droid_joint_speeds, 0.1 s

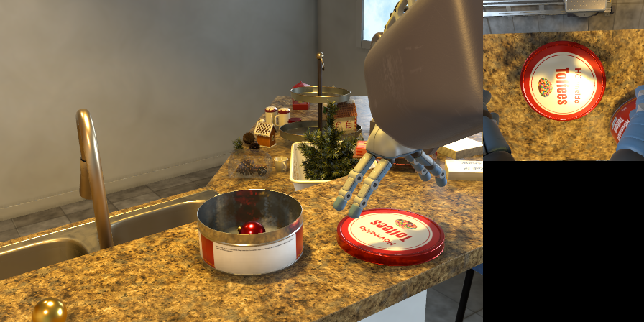R joints 28 14 108 0 58 -118, 646 -230 77, 1 0 -100, 0 100 0, 126, tips 18 -102 127, 18 102 129, -18 102 129, -18 -102 129. Torso joints 516. Camera 29 419 477, 82 -47 -34, -51 -86 -5

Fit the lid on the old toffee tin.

[0.02, 0.11, 0.16, 0.03, -0.32, -0.04, 0.00, 0.000, 0.000, 0.000, 0.000, 0.000, 0.000, 0.000, 0.000, 0.000, 0.000, 0.000, 0.000, 0.000]
